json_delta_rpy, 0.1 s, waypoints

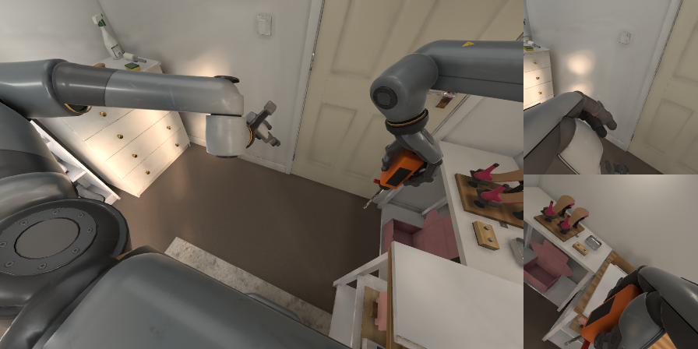R 525 -169 1133, -1 2 -100, -2 -100 -2, 36, tips 17 21 123, 26 73 125, 6 74 124, -14 66 121. L 524 169 1136, 52 -48 -71, -68 -74 0, 49, tips 17 -14 124, 27 -80 125, 6 -80 125, -16 -81 121. Base. Head 23 51. Camera 124 29 1483, 58 24 -78, 39 -92 0

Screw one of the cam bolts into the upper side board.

{"right": {"position": {"x": -2.7, "y": 0.1, "z": 2.4}, "rotation": {"roll": 0.0, "pitch": -0.2, "yaw": 0.7}, "grip": 0.22, "thumb": {"thumb_x": 5.6, "thumb_y": 34.2, "thumb_z": -11.1}, "index": {"index_x": -1.9, "index_y": -23.4, "index_z": -7.0}, "middle": {"middle_x": 0.0, "middle_y": -11.4, "middle_z": -3.3}, "ring": {"ring_x": -0.5, "ring_y": 0.3, "ring_z": 0.0}}, "left": {"position": {"x": -2.8, "y": 0.1, "z": 1.4}, "rotation": {"roll": -0.2, "pitch": -0.2, "yaw": 0.2}, "thumb": {"thumb_x": 0.0, "thumb_y": -0.1, "thumb_z": 0.2}, "index": {"index_x": -0.1, "index_y": 0.7, "index_z": 0.1}, "middle": {"middle_x": 0.0, "middle_y": -0.2, "middle_z": 0.0}, "ring": {"ring_x": -0.3, "ring_y": -0.2, "ring_z": 0.0}}, "base": {"forward": -1.1, "left": 0.0, "turn_left": -1.3}, "head": {"pan": -0.3, "tilt": 0.0}}
